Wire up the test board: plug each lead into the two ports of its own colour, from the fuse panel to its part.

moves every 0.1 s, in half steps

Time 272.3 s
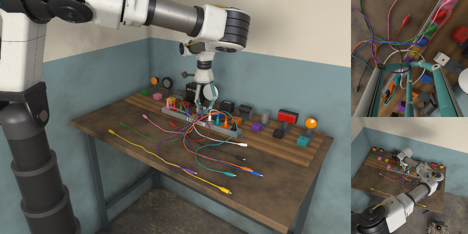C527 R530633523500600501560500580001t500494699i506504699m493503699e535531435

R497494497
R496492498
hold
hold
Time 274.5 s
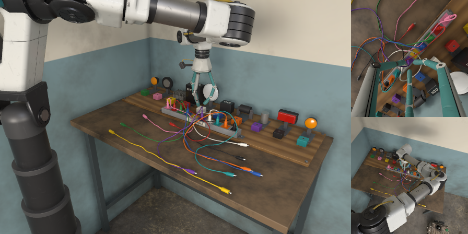C527 R527622523499600501543500590026t500481699i517510700m483510699e536527434

R485486500500452500500
R485490500501452498500
R485494500501452498500t500503500i497498500m502498500
R487498499501454498500t500505500i496497500m504497500
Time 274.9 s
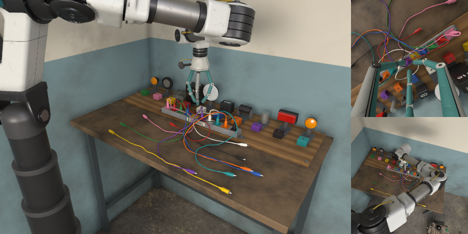C527 R525621524500600501522499598025t500481699i516509700m484510699e536526434

R487502499500454500500t500505500i496497500m504497500e499496506
R489506500500454500500t500505500i495497500m504498500
R489510500500452500500t500505500i495498500m504498500
R489514500500452500500t500505500i495498500m504498500
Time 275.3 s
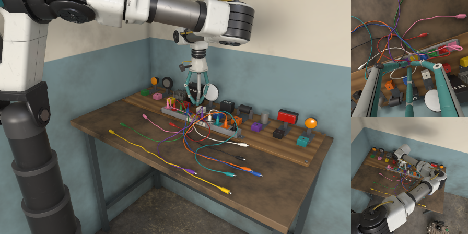C527 R524622524500600501493499600009t500489699i509505700m490506699e536526435

R491516501500452500500t500505500i495497500m504497500
R492520499500452500500t500505500i496497500m504497500
R494524499501456498500t500505500i495497500m504497500
R494528498501468498500t500504500m504498500
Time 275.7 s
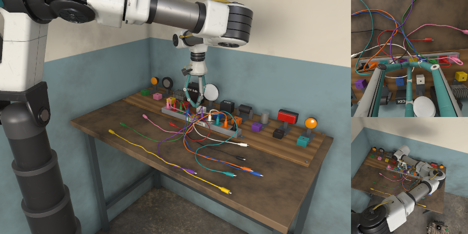C527 R523626524500600501468499595000t500494700i505503700m494503700e536527436

R496534498t500502499i497498499m503499499
R496536498500492500500t500506498i493495497m507496497
R496538498i492495497
R498538499t500506498
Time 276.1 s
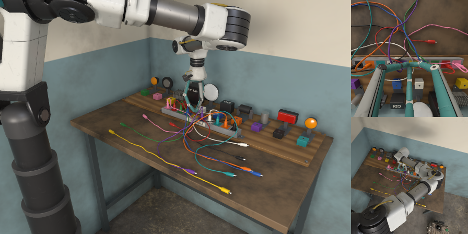C527 R523632524500600500463499593000t500495700i504503700m494503700e535529437

R499538497
R496534498t500509497i489493495m510494496
R498530499
R495520507t500508497
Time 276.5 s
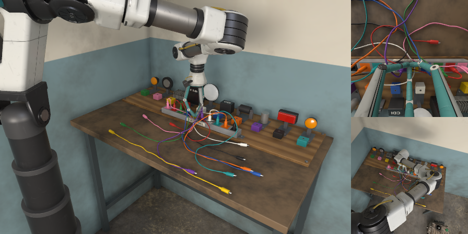C527 R523637524500600500463499593000t500496700i504503700m495503700e534532438

R493510517
R493502525
R494498530
R497496532
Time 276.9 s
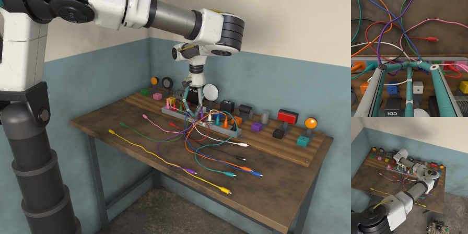C527 R522639528500600500463499593000t500495700i504503700m495503700e532534441

R500496530
R502496531
R504496530
R504496532
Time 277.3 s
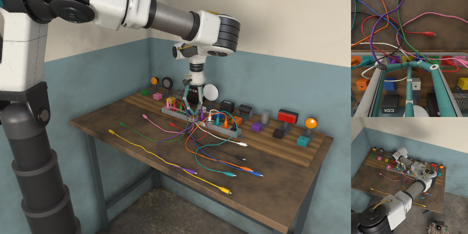C527 R523639533500600500463499593000t500494700i505501700m495502699e530535445

R504496532e486502533
R498496534
R494496534
R495490522
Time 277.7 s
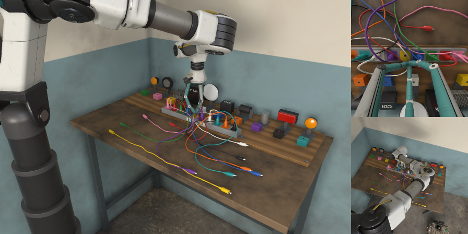C527 R523638537499600501463499593000t500493700i506498700m497502699e529535449

R495478502
R500454485
R502432479
R505422478
